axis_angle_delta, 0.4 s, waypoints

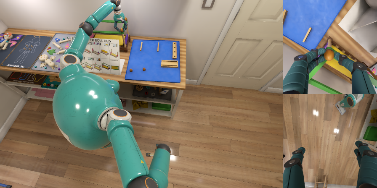R 112 -456 64, 1 1 -100, 64 77 1, 126, tips 0 -75 146, 12 74 147, -12 74 147. L 569 467 249, 1 0 -100, -96 28 -1, 22, tips 0 20 145, 12 -19 147, -12 -19 147. Base. Camera -9 -498 1024, 30 41 -86, 74 -67 -5

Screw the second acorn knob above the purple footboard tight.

right position: 0.0 0.0 0.0; index: 0.0 0.0 0.0; middle: 0.0 0.0 0.0
left position: 0.1 0.2 0.0; rotation: 0.01 0.01 -1.00 46.7; gripper: 0.2; thumb: 0.0 -2.6 -1.3; index: 0.0 2.1 -1.0; middle: 0.0 2.0 -0.9
base: 0.0 0.0 0.0
